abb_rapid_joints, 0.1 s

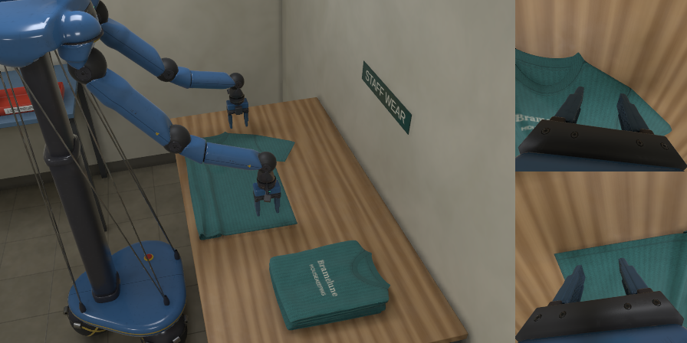R joints 10 33 42 0 -76 -100, 600 -312 75, 0 -1 -100, -100 0 0, 63. L joints 9 35 40 0 -75 -100, 605 302 75, 0 0 -100, 100 -1 0, 62. Torso joints 832. Base. Camera 301 -1732 1389, 15 78 -61, 98 -21 -3
T_ROB_R: MoveAbsJ [10.3,33.4,42.1,-0.3,-75.5,-100.1], vmax, fine, tool0;
T_ROB_R: g_MoveTo 62.5;
T_ROB_L: MoveAbsJ [9.4,34.6,39.9,0.1,-74.7,-99.8], vmax, fine, tool0;
T_ROB_L: g_MoveTo 61.7;
Set_torso [831.7];
Set_base [0.0,0.0,0.0];

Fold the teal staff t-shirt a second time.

T_ROB_R: MoveAbsJ [10.4,33.3,42.6,-0.3,-75.9,-100.2], vmax, fine, tool0;
T_ROB_L: MoveAbsJ [9.4,34.6,40.0,0.1,-74.8,-99.8], vmax, fine, tool0;
Set_torso [827.4];
Set_base [0.1,0.0,0.0];
